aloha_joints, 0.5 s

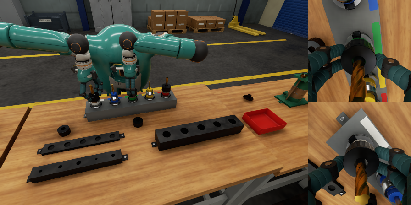R joints 131 80 -87 134 -67 82 117, 353 -172 123, -1 1 -100, -79 61 1, 37, tips 0 -27 145, 12 28 146, -12 27 147. L joints 117 43 -63 119 -75 98 -91, 350 9 124, 0 0 -100, -97 24 0, 37, tips 0 27 145, 12 -27 146, -12 -27 147. Torso joints 408. Base. Camera 969 -61 549, -74 22 -63, 26 96 3
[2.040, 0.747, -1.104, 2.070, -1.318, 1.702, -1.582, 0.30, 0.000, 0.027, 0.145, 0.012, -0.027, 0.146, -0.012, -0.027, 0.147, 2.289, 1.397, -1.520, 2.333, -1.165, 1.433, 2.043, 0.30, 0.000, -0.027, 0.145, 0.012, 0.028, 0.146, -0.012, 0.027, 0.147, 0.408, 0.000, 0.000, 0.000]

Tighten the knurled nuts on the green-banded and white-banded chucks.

[1.966, 0.713, -1.022, 2.065, -1.354, 1.782, -2.613, 0.18, 0.000, -0.002, 0.133, 0.012, -0.003, 0.138, -0.012, -0.003, 0.139, 2.378, 1.400, -1.631, 2.336, -1.150, 1.391, 2.962, 0.18, 0.000, 0.001, 0.133, 0.012, 0.005, 0.139, -0.012, 0.004, 0.139, 0.408, 0.000, 0.000, 0.000]
